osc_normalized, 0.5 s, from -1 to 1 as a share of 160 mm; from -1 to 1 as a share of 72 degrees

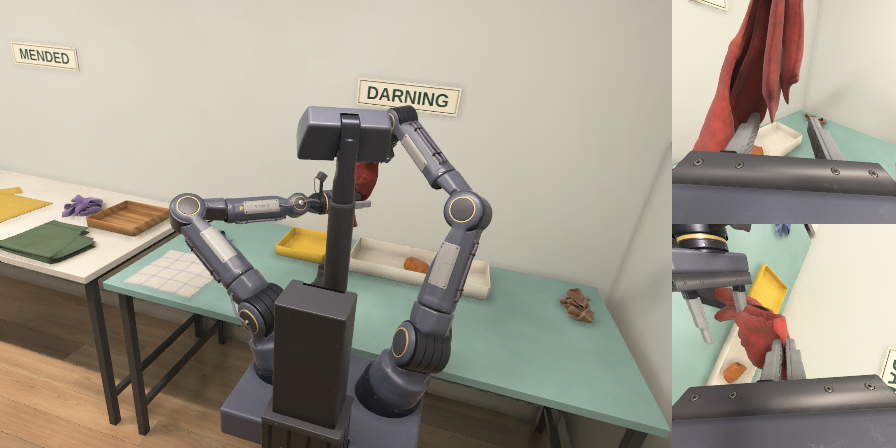R 483 60 536, 58 47 -67, 51 43 75, 5. L 483 59 397, 64 -77 0, -77 -64 0, 60. Base. Camera -789 -181 861, 89 22 -40, 28 -96 8

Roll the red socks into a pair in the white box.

[0.017, 0.017, -0.171, 0.004, 0.007, 0.000, 0.90, 0.000, 0.000, 0.000, 0.000, 0.000, 0.000, -0.09, 0.000, 0.000, 0.000]
